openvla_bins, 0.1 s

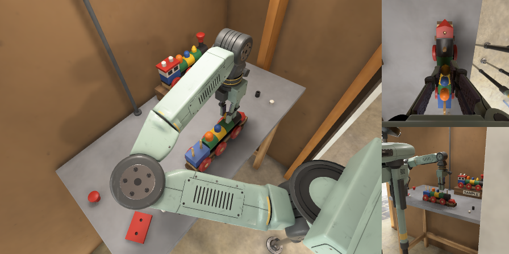R 121 -46 672, 9 58 81, 73 52 -45, 20. Base. Camera 667, -9 -59 -81

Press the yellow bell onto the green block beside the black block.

128 128 128 128 128 128 22 128 128 128
